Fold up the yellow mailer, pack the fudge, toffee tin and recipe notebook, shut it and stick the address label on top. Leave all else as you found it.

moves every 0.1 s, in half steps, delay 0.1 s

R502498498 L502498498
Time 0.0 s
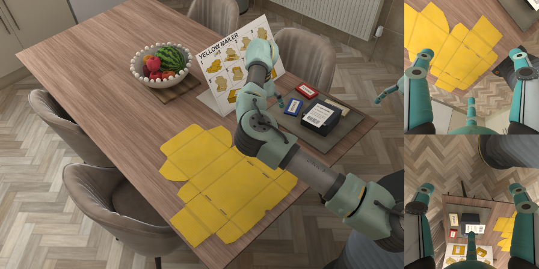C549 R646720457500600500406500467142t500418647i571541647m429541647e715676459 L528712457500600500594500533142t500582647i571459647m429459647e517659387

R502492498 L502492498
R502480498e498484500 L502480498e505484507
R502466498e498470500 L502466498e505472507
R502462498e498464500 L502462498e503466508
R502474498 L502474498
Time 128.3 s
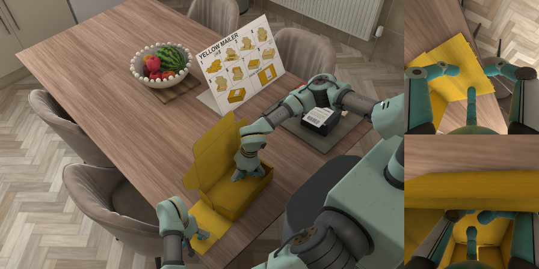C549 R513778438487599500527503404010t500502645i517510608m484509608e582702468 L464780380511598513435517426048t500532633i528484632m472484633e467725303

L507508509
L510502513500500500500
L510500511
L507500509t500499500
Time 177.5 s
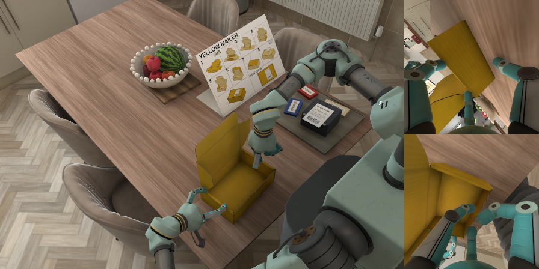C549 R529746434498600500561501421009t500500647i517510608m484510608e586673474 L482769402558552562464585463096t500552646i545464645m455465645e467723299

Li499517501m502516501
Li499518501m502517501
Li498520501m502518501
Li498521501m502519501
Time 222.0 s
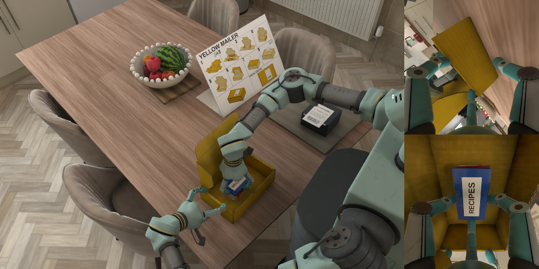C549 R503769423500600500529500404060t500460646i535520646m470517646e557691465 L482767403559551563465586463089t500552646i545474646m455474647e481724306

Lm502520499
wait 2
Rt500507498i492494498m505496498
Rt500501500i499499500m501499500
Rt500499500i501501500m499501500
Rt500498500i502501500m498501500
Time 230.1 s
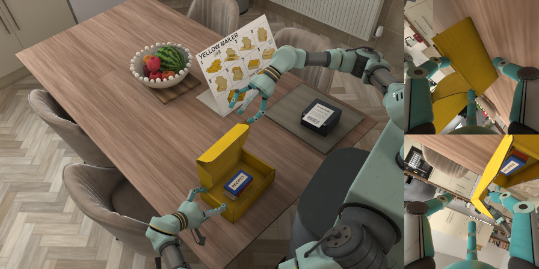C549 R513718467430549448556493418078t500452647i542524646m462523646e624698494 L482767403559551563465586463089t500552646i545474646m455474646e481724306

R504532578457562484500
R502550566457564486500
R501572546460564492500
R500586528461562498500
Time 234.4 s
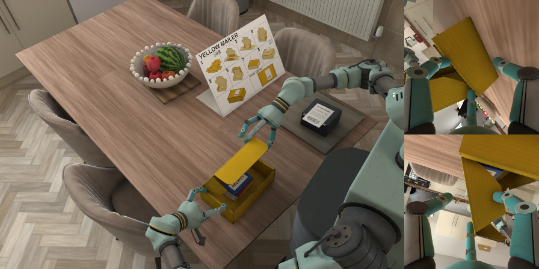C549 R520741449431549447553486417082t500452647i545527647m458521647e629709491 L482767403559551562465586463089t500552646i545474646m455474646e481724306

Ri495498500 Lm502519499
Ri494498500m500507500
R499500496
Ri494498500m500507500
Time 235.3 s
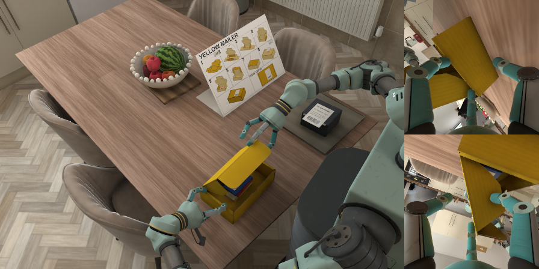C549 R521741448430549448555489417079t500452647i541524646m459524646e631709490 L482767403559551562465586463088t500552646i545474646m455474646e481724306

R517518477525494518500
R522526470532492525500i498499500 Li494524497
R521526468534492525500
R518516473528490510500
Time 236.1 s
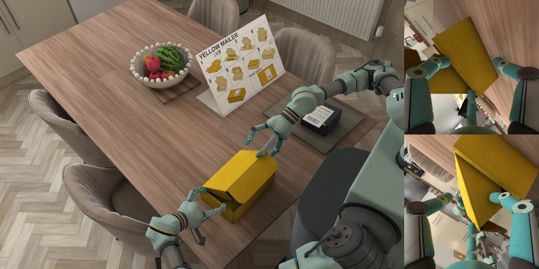C549 R526745442431555453563514424080t500452647i541523647m457526646e633708490 L482767403559551563465586463088t500552646i545474646m455474646e481724306

R509476493510484458500i500501500m501501500
R508476489516488459500i502501500
R506476487522492462500m502499501
R503476483529498465500m502498501
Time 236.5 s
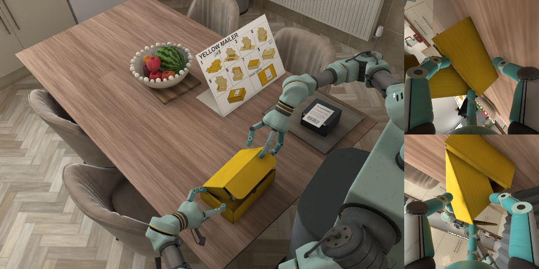C549 R529742440451573452572502431080t500452647i540524647m458528646e622700493 L482767403559551563465586463089t500552646i545474646m455474646e481724306

R503478481531500467500m502497500
R503478479533500468500m501497500
R503478481535500468500
R501482478535500468500m500498500
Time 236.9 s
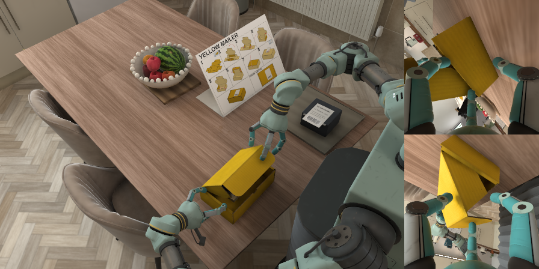C549 R530739438468589466573500432079t500452647i541524647m459525647e608690494 L482767403559551563465586463089t500552646i545474646m455474646e481724306

R496486472533500466500m500499500
R488492461533500466500m499500500 Lm502520499
R481500454533500468500
R476508451533500479500
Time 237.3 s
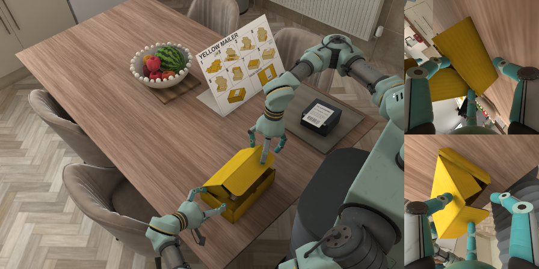C549 R530737434486598485573500431079t500452647i541524647m459524647e590679490 L482767403559551563465586463089t500552646i545474646m455474646e481724306

R474518453529500489500
R473528458525500502500
R472534462520500511500
R467540469519500517500
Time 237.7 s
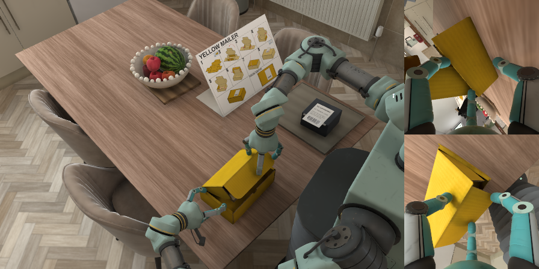C549 R526739426495600503573506432081t500451647i543525647m459524647e572674480 L482767403559551563465586463089t500552646i545474646m455474647e481724306

R466544475517500518500t500501500i499499500m501499500
R467548483515500516500t500505499i495497499m506496499
R470550487510500513500t500506499i494496499m507495499
R482554489503500506500t500506499i494496499m506495499
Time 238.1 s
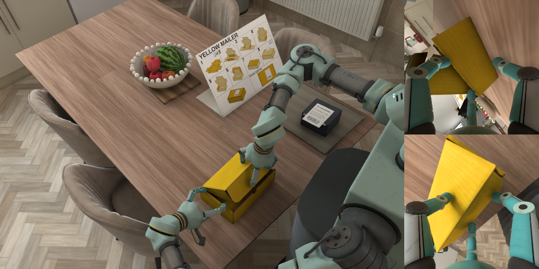C549 R520746422486598514572520433080t500452646i543525647m461524647e563677473 L482767403559551563465586463088t500552646i545474646m455474647e481724306

R494554489498500500500t500503500i498498500m501497500
R503540493495500497500t500501501i500499500m498498500 Li495524499
Ri502500500m497499500
Rt500500501 Lm502519499
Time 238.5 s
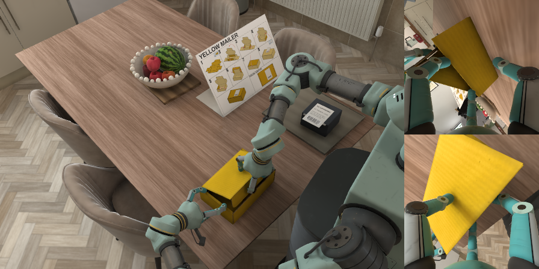C549 R519754420483597516571523433073t500455645i539524646m465523646e561682470 L482767403559551563465586463088t500552646i545474646m455474647e481724306

Rt500500501i502500500m497499500 Li495524498
Ri502500500
hold
Ri502500500 Lm502518499
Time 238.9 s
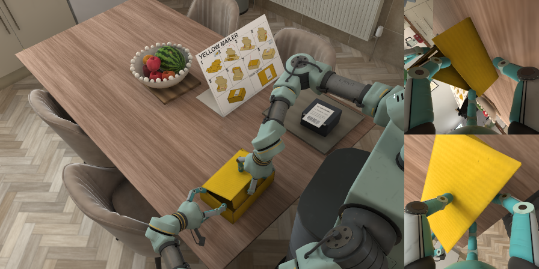C549 R519754419483597516571523433076t500453646i540525646m463525646e561683470 L482766403559551562465586463088t500552646i545474647m455475646e481724306

hold
Rm498498500 Lm503517499
L503532495i496524497
Rt500500501 L501516496496500503500
Rm498498501 L497498494498500500500
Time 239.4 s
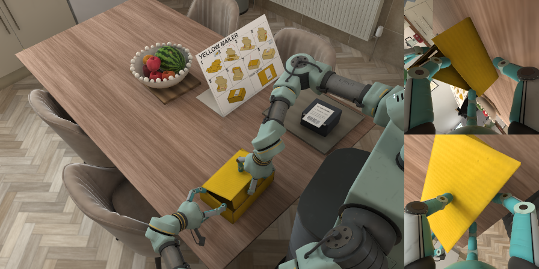C549 R519754419483597516571523433078t500453646i541525646m463525646e561683470 L482766403559551563465586463088t500552646i545474647m455475646e481724306

L484478478m503516499
L469458456m503513499
R502508502 L463430431i498518497m502511499
Rt500505499i500498500m503496499 L469404418497500505500i498511497m501504499
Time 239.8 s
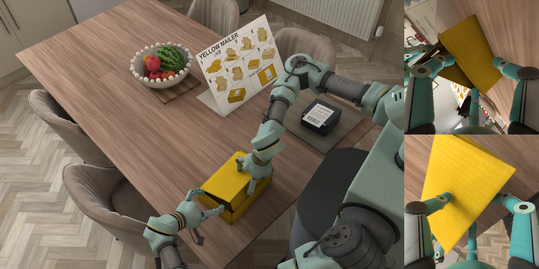C549 R518755420483597515571523434082t500450647i542526646m459526647e561683470 L480764401560551562466586463082t500552646i544485647m454487646e481722304

Rt500510499i495496500m508492499 L474384413497500507500i499501499m498499499
Rt500512499i494496500m509492499 L478384414497500507500i502483502m496496499
Ri493496499 L488414437497500505500i503480502m497490500
Rt500505500i493496499 L494450464m498489501
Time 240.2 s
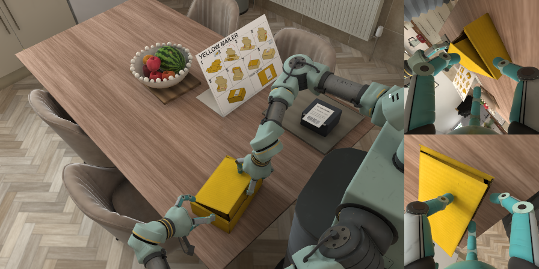C549 R518756419484598515571522434071t500455646i539522646m464522646e561683471 L475747386558553561464585461078t500552646i542490645m456489646e479711290

Li502492500m500489500
Rt500502500i500500501m499499500 Lm500492500
Rt500499500i503502501m497500500 L502496500
Ri505503501m496500500
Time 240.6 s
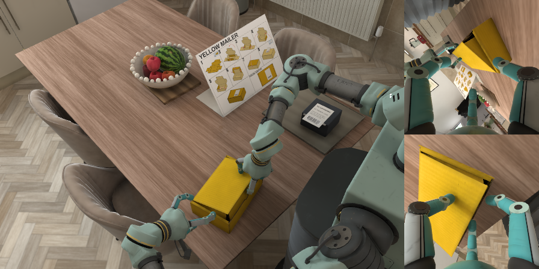C549 R518756420484598515571522433065t500457646i533519646m466521646e561683471 L474741382558554561463584460087t500552646i545475646m455476646e479707286

Rt500498500i504503500m496501500
Ri504502500m496501500
Rt500498500
Ri502501500m497501500 L504498499
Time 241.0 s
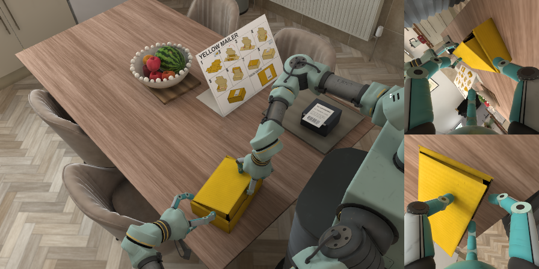C549 R518756420484598515571521433072t500455646i538522646m463522646e561683471 L474741382558554561463584460088t500552646i545475646m455474646e479707286

Ri502501500
L506496499
hold
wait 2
R509502491493500495500
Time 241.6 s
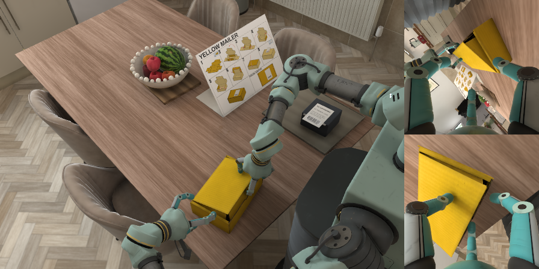C549 R518756420484598515571521433076t500454646i540523646m460523646e561683471 L474741381558554561463584460088t500552646i545475646m455474646e479707286

R516506483488502488500t500498500i501501500m498501500
R516516483483502482500t500498501
R513522490481500481500
R507526495481500483500
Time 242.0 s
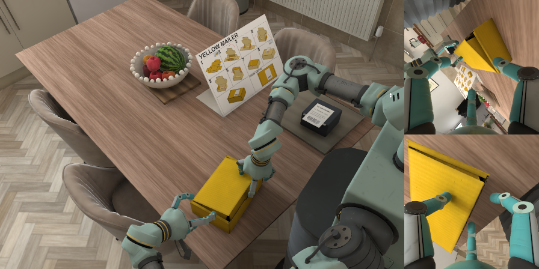C549 R520757418490599510572514432080t500449646i541524646m459524646e562685471 L474741381558554561463584460088t500552646i545475646m455474646e479707286

R504522499486500486500t500504500i501500500
R502514500491500491500
Rt500504500
Rt500504500 L502498500
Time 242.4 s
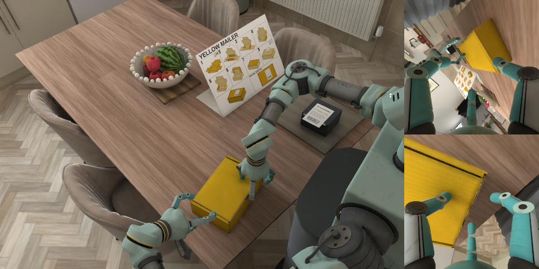C549 R521760417498600501572502431081t500450647i541524646m458524646e563690472 L474741381558554561463584460088t500552646i545475646m455474646e479707286

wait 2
Rt500505500
hold
R508496501t500506500i496498500m504498500
R516456510501504496500t500513500i490494500m510494500
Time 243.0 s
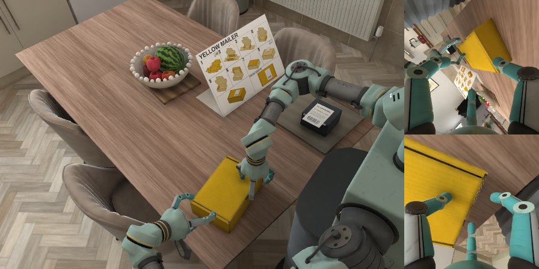C549 R520760417498600501572502431080t500451646i541524646m458524646e563690472 L474741381558554561463584460088t500552646i545475646m455474646e479707286

R530416526506510497500i490494500
R556412558516524499500t500512500i490494500m510494500
R587440588526534500500t500503500i497498500m503498500
R606470609532542499500t500510498i488493497m512493497
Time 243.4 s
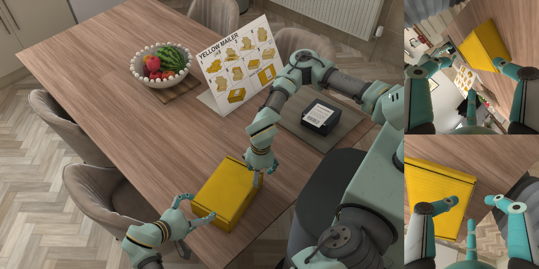C549 R527749423500600506566505425054t500465647i531517646m469518646e566682475 L474741381558554561463584461088t500552646i545475646m455474646e479707286

R611482616534546499500t500503500i497498500m504498500e572452547
R610486618536548498500t500508498i490495497m509495498
R609488616536548498500t500499501i502501502m498501502
R607492615540550498500t500498501
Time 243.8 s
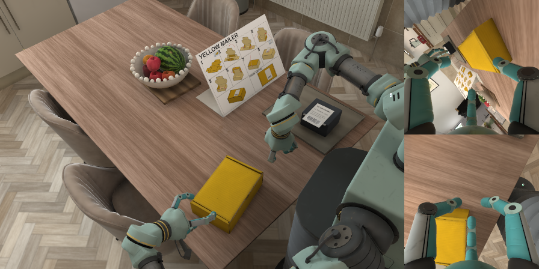C549 R545746444504596526544522413039t500472645i523513645m476514645e579673484 L474741381558554561463584460088t500552646i545475646m455474646e479707286

R605498611542556497500
R595510600548562496500
R580520587550566498500i501501500
R563532569554568498500
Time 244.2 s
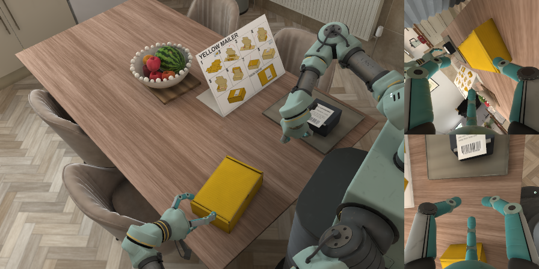C549 R563746463518587546513544411045t500469647i526515647m473515647e590669489 L475741381558554561463584460088t500552646i545475646m455474646e479707286

R549540557555570500500e450528478
R538546547555570500500e441532475
R533548541555568500500e438538469
R530550538554568498500e447550472
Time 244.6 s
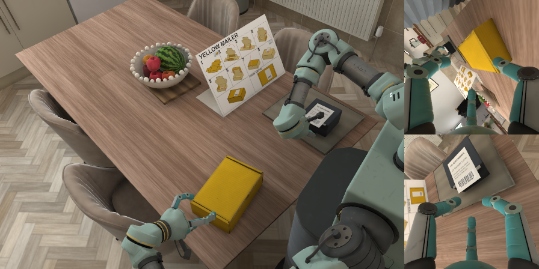C549 R572753474541570559480570431046t500469647i527516647m473515647e584673487 L474741381558554561463584460088t500552646i545475646m455474646e479707286

R530548534550566498500e462556478
R522532523535546501500
R512516512518522501500
hold
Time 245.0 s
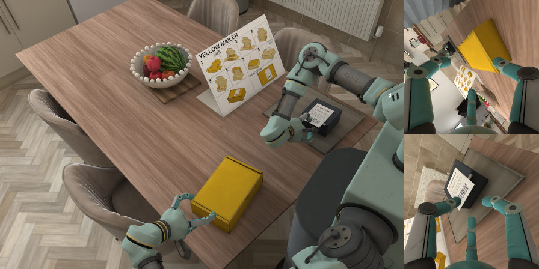C549 R576760479562553557461585463046t500469647i527516647m473515647e577682483 L474741381558554561463584460088t500552646i545475646m455474646e479707286

hold
hold
hold
hold
R504498501
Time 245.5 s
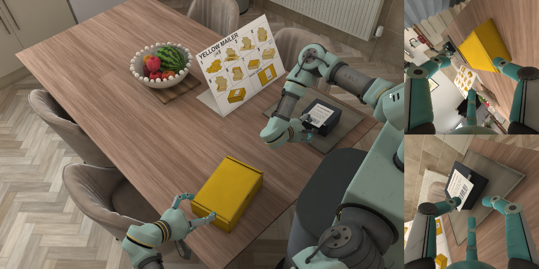C549 R577760479562553558461585464046t500469647i527516647m473515647e577682483 L474741381558554561463584460088t500552646i545475646m455474646e479707286

hold
hold
R504498501
hold
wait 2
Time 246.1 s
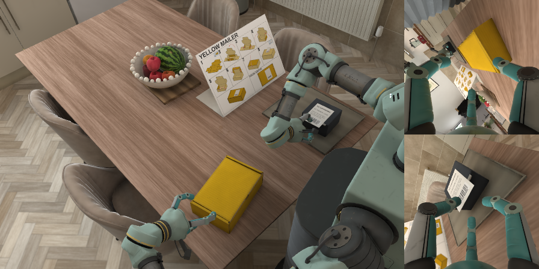C549 R577760480562553558461585464046t500469647i527516647m473515647e577682483 L474741381558554561463584460088t500552646i545475646m455474646e479707286

R517502518t500505500i495497500m505497500
R529506532
R536504537t500505500i495497500m505497500
R531502532t500505500i495497500m505497500
R526498524t500505500i495497500m505497500
